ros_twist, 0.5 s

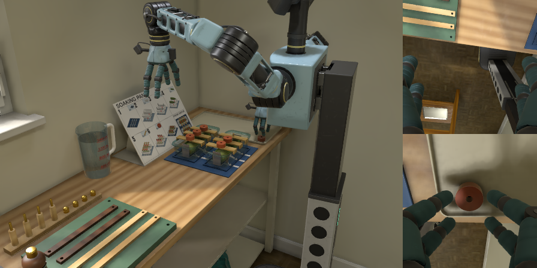R 255 -363 54, 0 0 -100, -10 -100 0, 36, tips 18 -26 131, 19 27 131, -19 26 131, -19 -26 131. L 384 340 465, 0 0 -100, 0 -100 0, 112, tips 19 66 131, 19 -66 131, -19 -66 131, -19 66 131. Base. Camera -217 1338 824, 39 -83 -41, -91 -42 -2

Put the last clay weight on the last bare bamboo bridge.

right_twist: {linear: {x: 0.003, y: 0.003, z: -0.062}, angular: {x: 0.00, y: 0.00, z: 0.00}}
right_gripper: {position: 0.037}
right_thumb: {thumb_x: 0.000, thumb_y: 0.000, thumb_z: 0.000}
right_index: {index_x: 0.000, index_y: 0.000, index_z: 0.000}
right_middle: {middle_x: 0.000, middle_y: 0.000, middle_z: 0.000}
right_ring: {ring_x: 0.000, ring_y: 0.000, ring_z: 0.000}
left_twist: {linear: {x: 0.001, y: 0.000, z: 0.000}, angular: {x: 0.00, y: 0.00, z: 0.00}}
left_gripper: {position: 0.112}
left_thumb: {thumb_x: 0.000, thumb_y: 0.000, thumb_z: 0.000}
left_index: {index_x: 0.000, index_y: 0.000, index_z: 0.000}
left_middle: {middle_x: 0.000, middle_y: 0.000, middle_z: 0.000}
left_ring: {ring_x: 0.000, ring_y: 0.000, ring_z: 0.000}
cmd_vel: {linear: {x: 0.000, y: 0.000}, angular: {z: 0.000}}
